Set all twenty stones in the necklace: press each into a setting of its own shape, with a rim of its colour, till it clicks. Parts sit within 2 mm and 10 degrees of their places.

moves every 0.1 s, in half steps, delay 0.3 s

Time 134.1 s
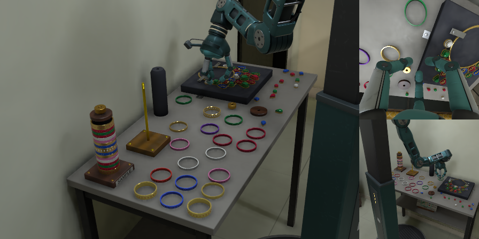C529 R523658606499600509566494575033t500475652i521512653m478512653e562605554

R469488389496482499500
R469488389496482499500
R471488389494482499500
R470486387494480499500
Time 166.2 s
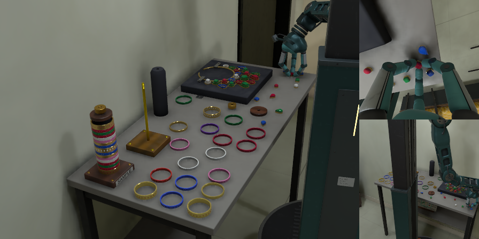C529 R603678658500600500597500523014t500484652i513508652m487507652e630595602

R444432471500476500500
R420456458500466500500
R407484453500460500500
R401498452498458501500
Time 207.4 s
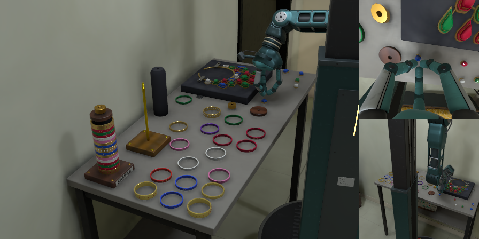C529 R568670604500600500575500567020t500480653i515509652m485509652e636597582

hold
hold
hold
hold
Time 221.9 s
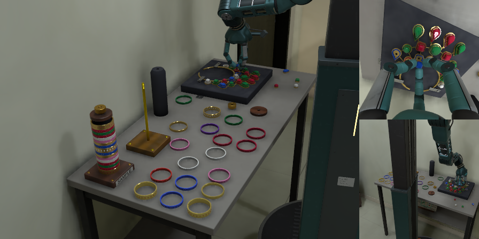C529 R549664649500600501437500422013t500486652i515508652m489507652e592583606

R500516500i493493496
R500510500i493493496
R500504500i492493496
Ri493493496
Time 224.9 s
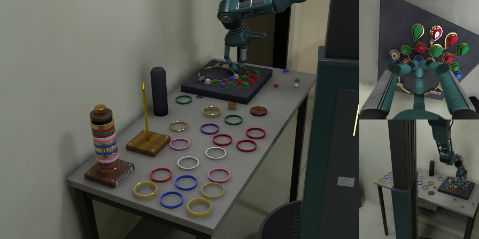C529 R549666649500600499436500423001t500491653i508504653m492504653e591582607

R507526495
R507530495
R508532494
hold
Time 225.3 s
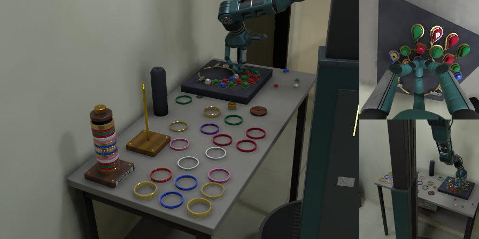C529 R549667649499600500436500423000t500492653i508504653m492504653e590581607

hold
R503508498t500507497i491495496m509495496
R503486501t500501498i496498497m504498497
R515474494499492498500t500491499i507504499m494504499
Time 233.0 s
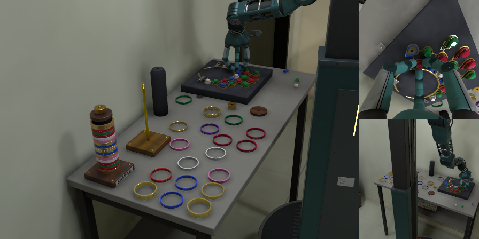C529 R549670657500600500483500401016t500484652i515509653m487507651e597585607

R502500499t500499500
hold
hold
hold
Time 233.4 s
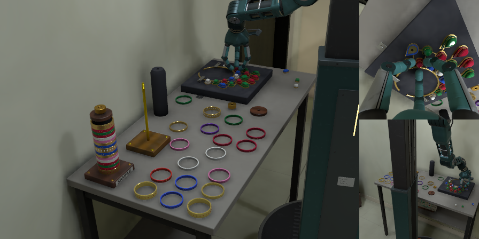C529 R549668657500600500483500401022t500481652i517510653m483510652e597586607

R500490500t500505500i495497500m504498500
R499482498
R499486498t500505500i495497500m504498500
Rt500505500i495497500m504498500
R499500498t500505500i495497500m504498500
Rt500505500i495497499m504498500
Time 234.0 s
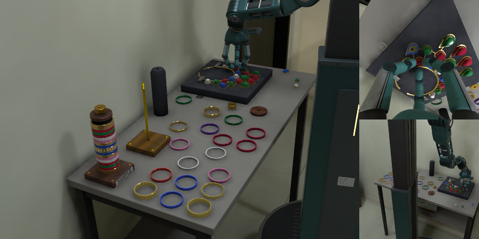C529 R548666657500600500483500401014t500486652i513507653m486508652e598586606

R500500500t500505500i495497499m504498500
R500502500t500505500i496498500m504497500
R503510498m504497500
R503518498m505497499
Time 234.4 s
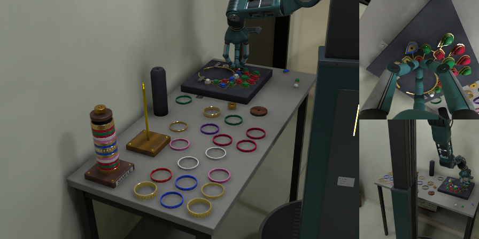C529 R548666657500600500483500401003t500491653i508504653m490506653e598586606

R505522497t500508496i490494494m508495495
R507528493
R507532493
R507536493
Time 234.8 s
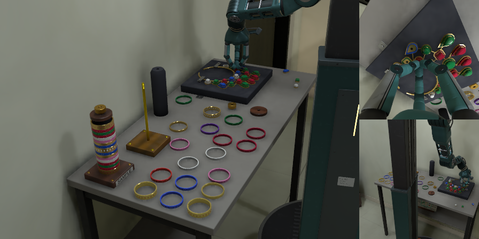C529 R549667657499600501483500401000t500493653i508504654m492504654e598586606

hold
hold
R503510498t500507497i490494495
R504486499t500501498i496498496m502499497
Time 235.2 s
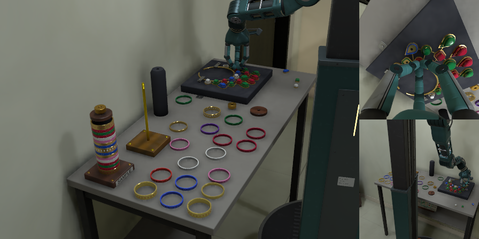C529 R549667657499600502483502401000t500493653i508504653m493504652e597586606

R522472497496494498500t500489500i507504499m492505500
R546468490500486500500t500482499i515509499m485508500
R582482478500480500500t500483500i515509500m486508501
R604494475500474500500t500490500
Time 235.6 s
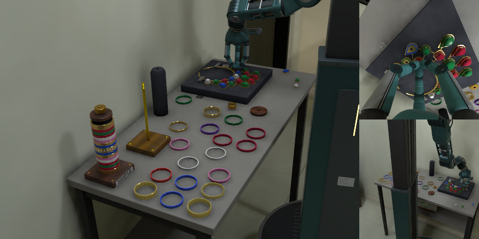C529 R549666657500600500484500401000t500492652i507504652m492504652e601588605

R614500475500474500500
R613502478500476500500
R611502477500478500500
R612502476500480500500
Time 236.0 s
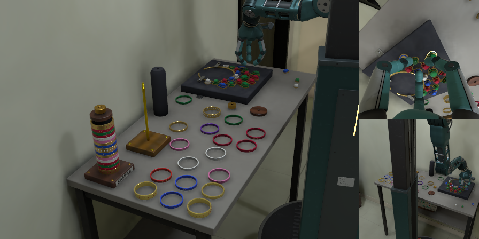C529 R567662652500600500500500400034t500474652i522513652m478512652e621595593

R611506474500484500500
R607514475499486498500
R577530481501488497500
R542542490502490499500
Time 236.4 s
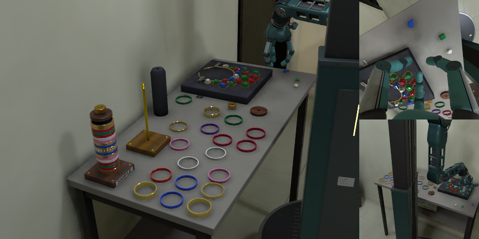C529 R591663647499600500515500401036t500474652i523513652m478513652e638596578

R516532499500492500500
hold
hold
hold
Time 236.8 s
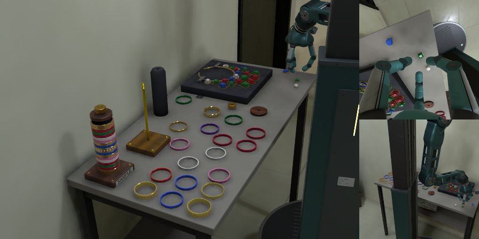C529 R604668644500600500522500403036t500474652i523513652m478513652e640595571

hold
hold
hold
R499518498502502499500t500505500i497498500m504498500
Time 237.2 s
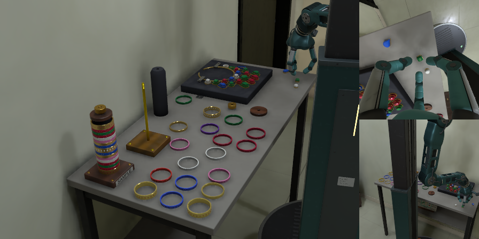C529 R605670644500600500524500403036t500474652i523513652m478513652e640595571

R499534498
R501538497t500505500i497498500m504498500
R500530500t500505500i497498500m504497500
R500522500t500505500i497498500m504497500
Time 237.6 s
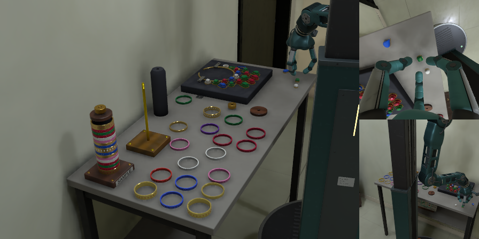C529 R605672644500600500523500403032t500476652i522513652m479512653e640595572

R500514500t500505500i497498500m504497500
R502508499t500505500i497498500m505497500
Rt500505500i497498500m504497500
Rt500505500i497498500m504497500
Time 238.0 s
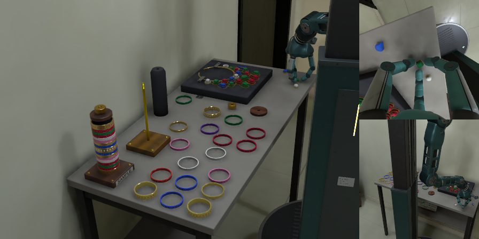C529 R605678644500600500523500403021t500483652i518510652m484509653e639596573

Rt500501499i498499499m502499499
Rt500504497i494497497m507496496
Rt500506496i492495495m509495494
Ri492496496m508496496
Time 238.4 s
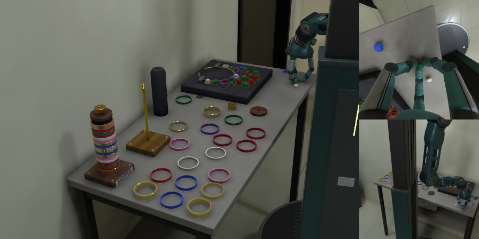C529 R605678644500600501523501403015t500487653i516509653m487508653e639596573

Rt500505498i494497497m506497497
R500496500t500503499i495497498m505497498
R500468500
R492438503
R466426511500502500500t500504498
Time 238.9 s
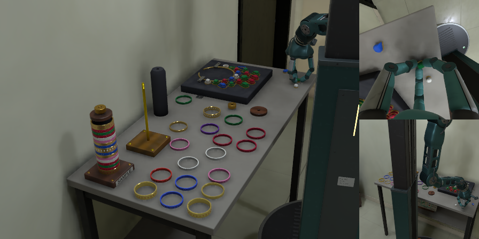C529 R605678644500600500523500403013t500487652i515509652m488507652e639596573

R437432522m506497497
R411458530500504500500t500505498i493496497m507496497
R396484536499506498500t500504499i495497498m505497498
R391498539497508499500
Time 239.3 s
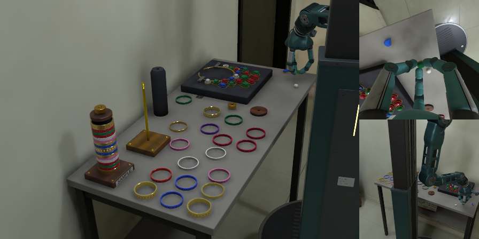C529 R600666645500600501522501403014t500487652i516509652m488507652e639596575

R391500539498510501500t500504498m505497497
R393500535501514502500i493496497m506497497
R393500535501516502500t500505497i493496496m507496496
R393500535500514500500i492495496m508496496
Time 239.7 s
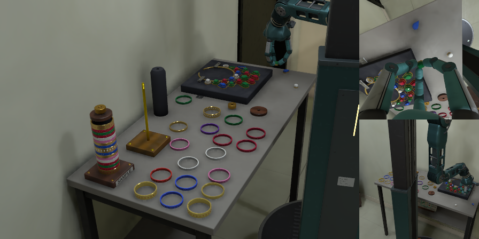C529 R579663653501600500518500402014t500487653i516509652m488507652e626596591

R396500535500512500500
R414502530500512500500m507496496
R440504522500510500500
R470502509
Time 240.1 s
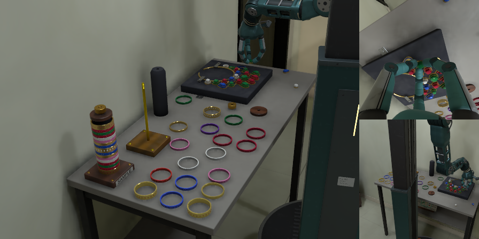C529 R556663660501600500507500400013t500487652i515509652m488507652e605589605

Rt500504498i494496497m506497497
Rt500503499i495497498m505498498
R503500501m505498498
Rm505498498
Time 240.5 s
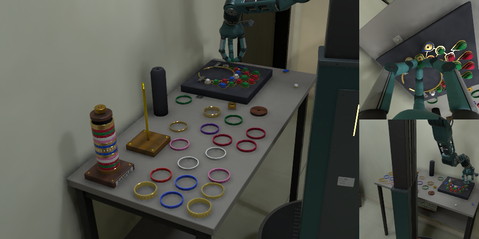C529 R544663664501600500502500400013t500487652i515509652m488507652e596584610

Rt500504498
hold
hold
R500512500499500503500
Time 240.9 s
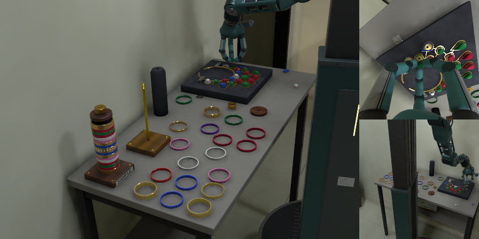C529 R545663664501600500502500400014t500486652i516509652m488507652e596584610

R500524500
R500526500
R498522501
R500518500
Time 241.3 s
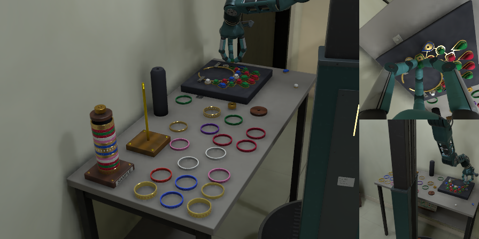C529 R545665664500600500502500400014t500487652i516509652m488507652e595583611

R500512500
hold
hold
R502502499500502500500m504498498
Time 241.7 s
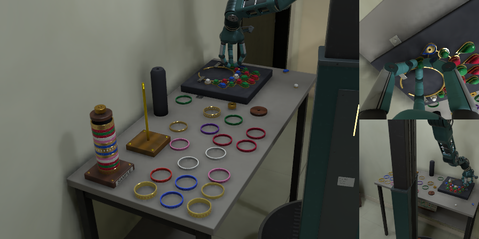C529 R545669664500600500502500400014t500487652i516509652m488507652e593582612

Rt500501499i498499499m502499499
Rt500499500i501500500m499500500
Rt500499500i501501500m499501500
Rt500498500i502501500m498501500
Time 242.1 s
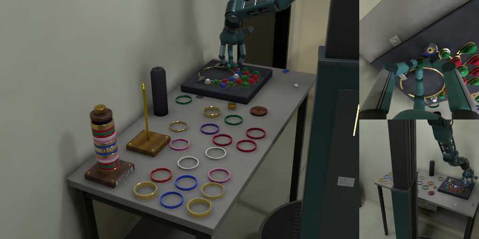C529 R544669664499600500501500400014t500487652i516509652m488507652e593581613

Rt500497500i502501500m497502501
R502496499t500496500i503502500m495503501
R502490499i501501500m495503501
Rt500497500i499500500m496502500
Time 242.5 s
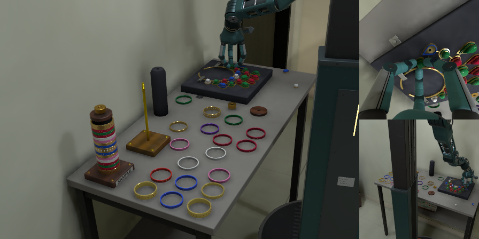C529 R545670664499600500501500400017t500484652i518510652m487507651e593581613

Rm498501500
Rt500498500
hold
hold
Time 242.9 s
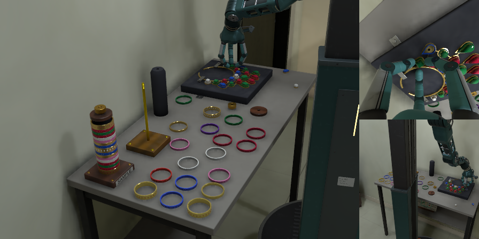C529 R545668664499600500501500400024t500481652i519511652m483510652e594582612

R500490500t500504500i496498500m503498500
R502480499
R504486495t500504500i496498500m504498500
Rt500504500i496498500m504498500
Rt500504500i496498500m504498500
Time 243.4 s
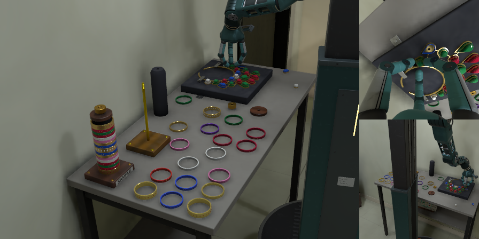C529 R545666664499600500501500400020t500482652i516509652m484509652e595583611

R500500500t500504500i496498500m504498500
Rt500504500i496497500m504498500
R502504499t500504500i496497500m504498500
R502510499t500504500i495497500m504498500
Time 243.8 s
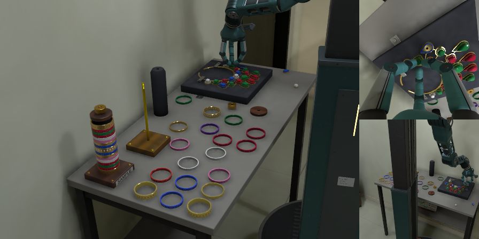C529 R545666663499600500501500400010t500487652i512507653m488507652e596584610

R503518498t500504500i495497500m504498500
R504520495t500504500m504498500
R507524493t500501500i497498499m502499499
R509530492t500505497i491495494m508495495
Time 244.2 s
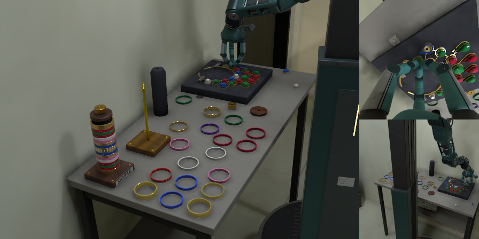C529 R545667663499600500501500400002t500491652i507504653m491505653e595583611

R509534492
hold
hold
hold
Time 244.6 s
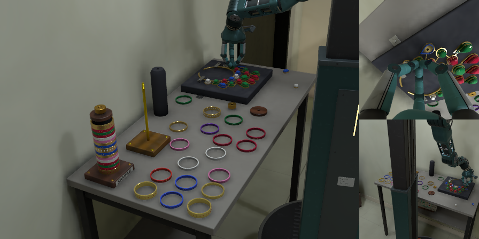C529 R545668663498600502501502400002t500491652i507504654m491505653e595583611

R505506497t500503499i493496496m506496497
R504482499495502496500t500495500i502501498m498501499
R519470504498506497500t500487500i512507499m489506500
R541468503500512500500t500484501i516509501m485508501
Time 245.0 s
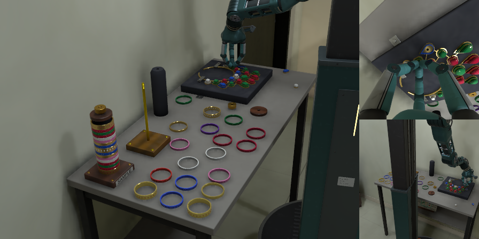C529 R545668663498600502501502400002t500491652i507504653m491505652e595583611

R577482498500520500500i513508501
R599492502500526500500
R605500505500530500500t500498500
R604502506499532498500
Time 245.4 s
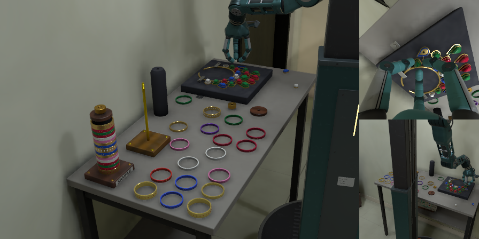C529 R554662664499600500493500400030t500476653i520511652m480512652e604588607

R605502505499534498500
R605502505499534498500
R607508504500536500500
R600516504500536500500
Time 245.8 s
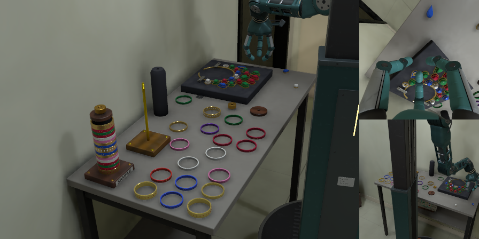C529 R576662665499600500470500405035t500474653i522513652m478513653e617593601

R572532502499526498500
R538540503501516497500
R513530501
hold
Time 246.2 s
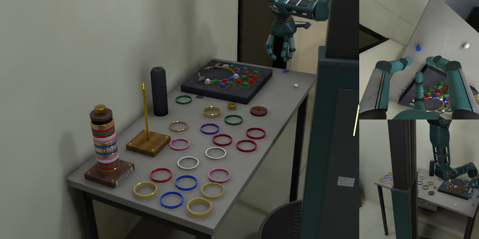C529 R596666665499600500448499415035t500474653i523513652m478513653e624595597

hold
hold
hold
R501500502
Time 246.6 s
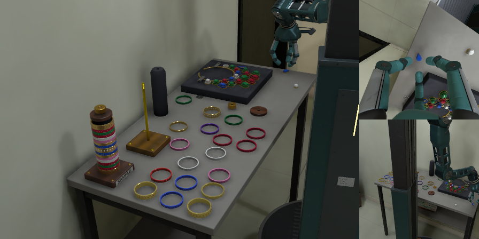C529 R598670666500600500445500416035t500474653i523513652m478513653e624595598

hold
hold
hold
hold
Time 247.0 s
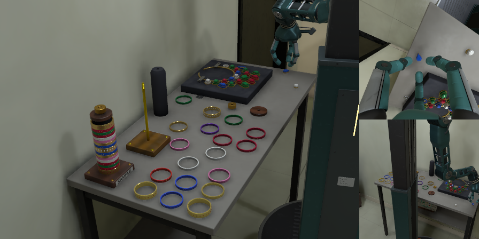C529 R598669666500600500445500416035t500474653i523513652m478513653e624595598

R500516500500502500500t500506500i496498500m505497500
R498532501500504500500
R498538501500504500500t500506500i496498500
R498534501t500506500i496498500m505497500
R498524501t500506500i496498500m505497500
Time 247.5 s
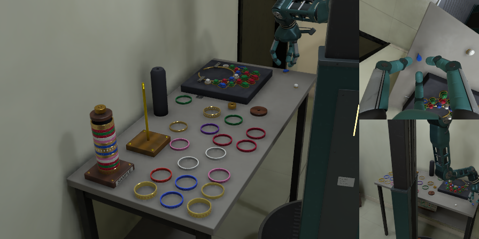C529 R598672666500600500445500417031t500477653i521512652m480512653e623595599

R500514500t500506500i496498500m505497500
R502506499t500506500i496497500m505497500
Rt500506500i496497500m505497500
Rt500502499i498499499m502499499
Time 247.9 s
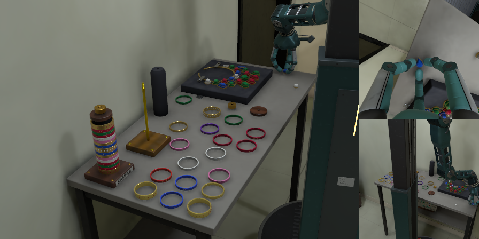C529 R598678666500600500443500417019t500484653i517510652m485509653e622594601

Rt500505497i494496496m506497496
Rt500507495i490495494m509495494
Ri491495495
Rt500507497
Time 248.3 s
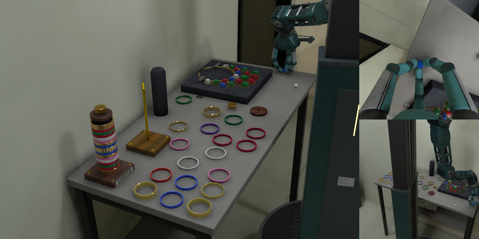C529 R598678666500600501444500417013t500487653i515509653m487507653e622594601

Ri492495496
R501498497
R499478498501504502500
R498458501501512502500
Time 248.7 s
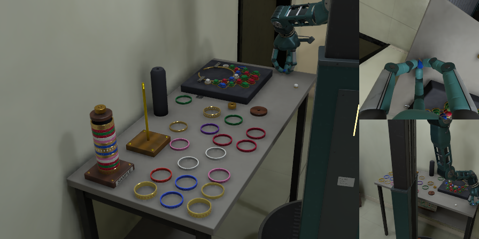C529 R598678666500600500444500417012t500488652i515508652m488507652e622594601

R497452499502536503500
R494456499502560503500
R486462500502580503500
R480466499503590505500
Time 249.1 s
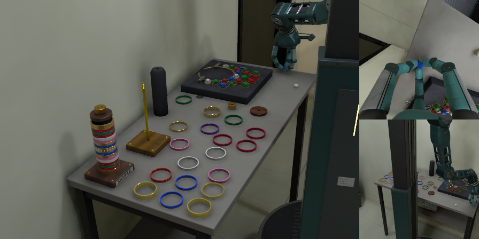C529 R598673666499600501438500422012t500488653i515508652m488507652e622595599

R473472499503592508500
R467478498504590509500
R463484496505590514500
R463490496507588517500
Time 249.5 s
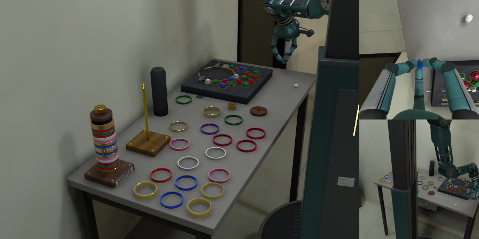C529 R594665666497600506405499470012t500488653i515508652m488507652e617592606

R463494496509588523500
R463496496507588527500
R463498496501588526500
R463498499490588521500
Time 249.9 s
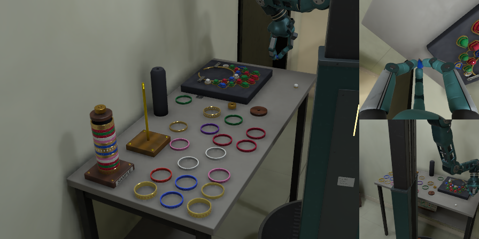C529 R586662665492599514407487534012t500488653i515508652m488507652e613590611

R461500500480588514500
R460502501473588507500
R460504501472590502500
R460502501477590501500
